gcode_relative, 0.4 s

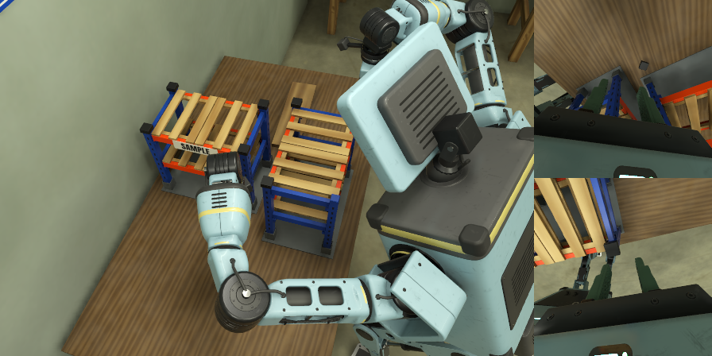R 411 -190 374, 0 0 -100, 36 -93 0, 41. L 515 253 231, -3 -9 -100, 93 -36 0, 50. Base. Camera 71 638 1198, 38 -43 -82, -79 -61 -4

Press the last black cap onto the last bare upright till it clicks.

T1 G91 G1 X-23.6 Y-84.4 Z11.2
T2 G91 G1 X44.2 Y-34.2 Z-82.8 A-8.1 B3.5 C-2.3 S49.6
